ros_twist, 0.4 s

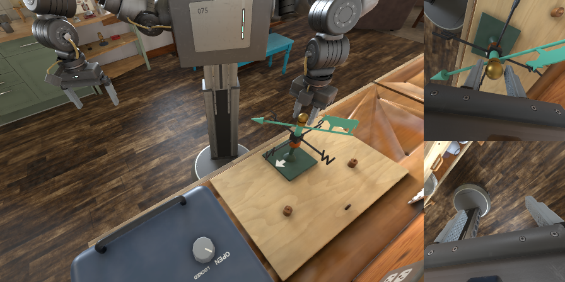R 379 -429 303, 0 0 -100, 0 -100 0, 110. L 460 225 232, 0 0 -100, 78 62 0, 40. Camera 936 -57 679, -67 -2 -74, 5 100 -7

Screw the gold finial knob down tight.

right_twist: {linear: {x: 0.000, y: 0.000, z: 0.000}, angular: {x: 0.00, y: 0.00, z: 0.00}}
right_gripper: {position: 0.110}
left_twist: {linear: {x: -0.002, y: -0.002, z: 0.000}, angular: {x: 0.00, y: 0.00, z: 2.18}}
left_gripper: {position: 0.040}
